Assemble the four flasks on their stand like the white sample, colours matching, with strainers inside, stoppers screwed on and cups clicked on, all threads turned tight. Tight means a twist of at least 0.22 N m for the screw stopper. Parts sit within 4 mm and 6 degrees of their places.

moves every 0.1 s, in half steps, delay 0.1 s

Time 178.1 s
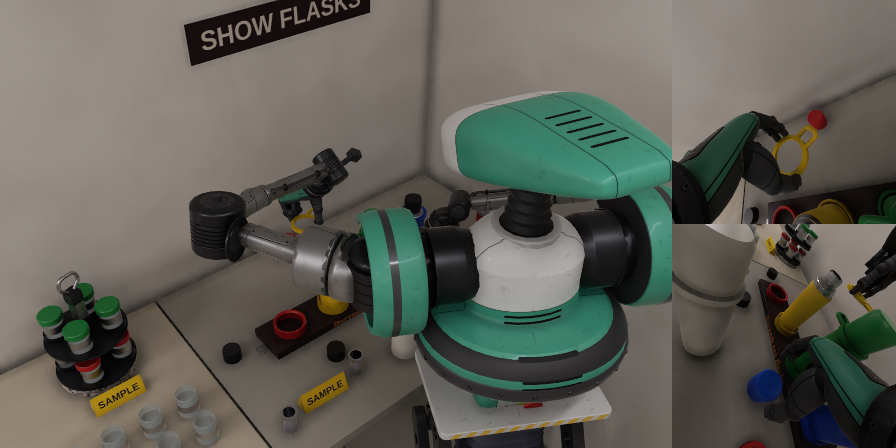C537 R535755540500600500400500502078t515500624i523594625m507593625r490541565l478539559e636685519 L475725556501600502578500437061t515491624i524415626m506415625r490457556l478458551e444662470

L545468434496462499500e510482517
L546488438496464499500e513492522
L541498447496470499500e513498522
L534516460496478501500
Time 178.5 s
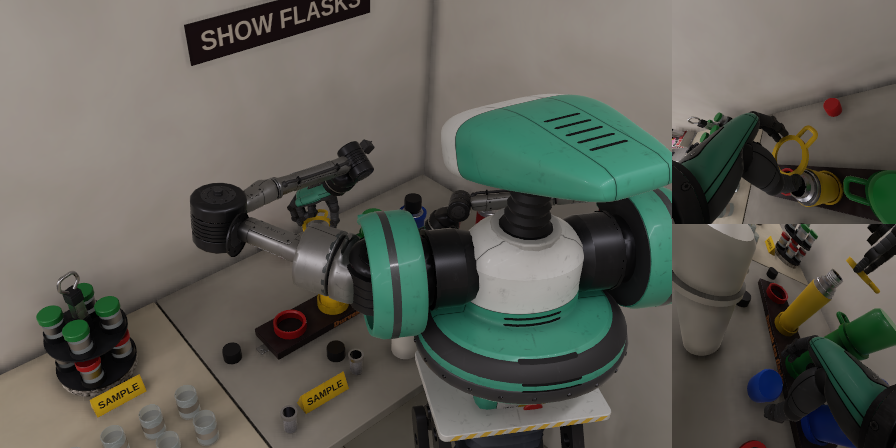C537 R535755540500600500400500502078t515500624i523594625m507593625r490541565l478539559e637685519 L483718543500600502592500460061t515491624i524415626m506415625r490457556l478458551e445659472

L524520471498484501500
L515514483498490499500
hold
L501500498498500499500
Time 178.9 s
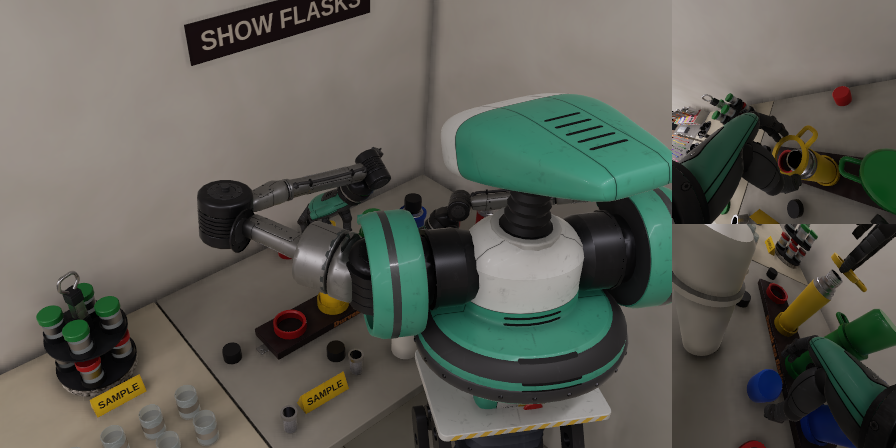C537 R535755540500600500400500502078t515500624i523594625m507593625r490541565l478539559e637685519 L489721536500600500596500472061t515491624i524415626m506415625r490457556l478458551e447660475

L500500500
hold
L502504501
L504510501
